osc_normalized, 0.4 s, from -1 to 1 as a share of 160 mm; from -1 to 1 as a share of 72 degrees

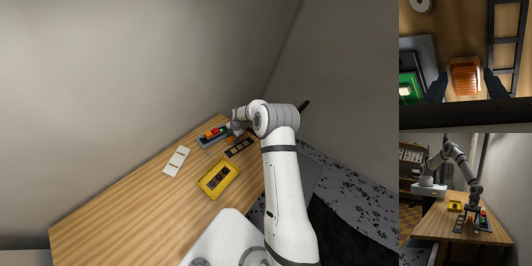R 526 440 908, 0 -1 -100, -21 -98 1, 59. Base. Head 45 50. Camera -22 205 1633, 46 45 -77, 71 -71 0

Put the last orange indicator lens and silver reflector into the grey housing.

[0.002, 0.001, -0.015, 0.000, 0.000, 0.000, 0.27, 0.000, 0.000, 0.000, 0.000, 0.000]
